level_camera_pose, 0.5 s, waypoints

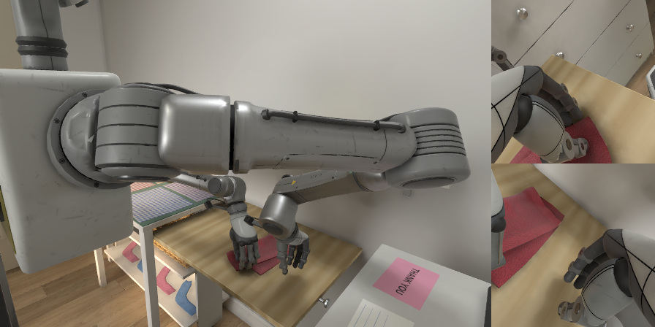R 135 508 688, 0 100 0, 61 0 79, 27, tips 15 29 134, 25 72 136, 6 72 135, -11 73 131. L -2 549 761, 0 100 0, -44 0 90, 27, tips 15 -29 134, 25 -72 135, 7 -72 135, -12 -73 131. Base. Camera 1299, 1 29 96, 100 -2 0
R534627422500600500561500579027t500500500i500500500m500500500r500500500 L499637440500600500456500590027t500500500i500500500m500500500r500500500 B500500500

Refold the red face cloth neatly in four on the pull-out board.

R534627422500600500560500580027 L500640440500600500456500590027i499500500r500500501
